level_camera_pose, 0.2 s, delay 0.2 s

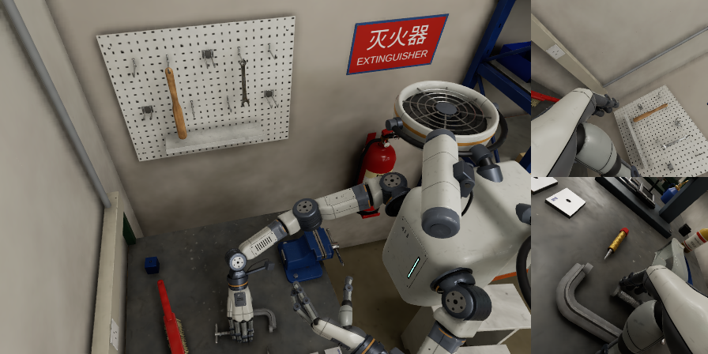R -58 1151 473, 2 100 -3, 13 -4 -99, 96, tips 15 -11 123, 21 103 125, 4 105 125, -12 105 122, -28 104 103. L 126 737 383, -12 -17 98, 99 -3 11, 96, tips 15 12 123, 21 -106 124, 4 -106 125, -13 -107 122, -28 -104 102. Camera 1168, 0 72 69, 100 0 0
R485788368502600497513496401096t500500500i500500500m500500500r500500500l500500500 L532684346488483598599497511096t500500500i500500500m500500500r500500500l500500500

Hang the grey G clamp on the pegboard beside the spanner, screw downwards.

R485790368t500502501i500501500
